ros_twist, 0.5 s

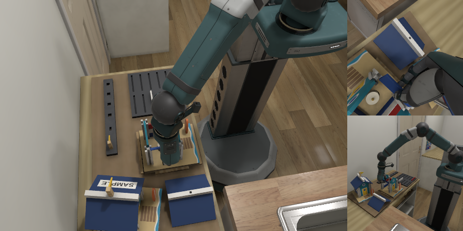R 353 -492 1020, -56 -10 -82, 83 0 -56, 3, tips 15 37 124, 21 55 125, 4 56 125. Base. Camera 716 -543 1741, -54 11 -83, 19 98 1

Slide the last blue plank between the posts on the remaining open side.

twist: {linear: {x: -0.007, y: -0.004, z: -0.011}, angular: {x: 0.00, y: 0.00, z: -0.01}}
gripper: {position: 0.000}
thumb: {thumb_x: 0.000, thumb_y: 0.000, thumb_z: 0.000}
index: {index_x: 0.000, index_y: 0.000, index_z: 0.000}
middle: {middle_x: 0.000, middle_y: 0.000, middle_z: 0.000}
cmd_vel: {linear: {x: 0.000, y: 0.000}, angular: {z: 0.000}}
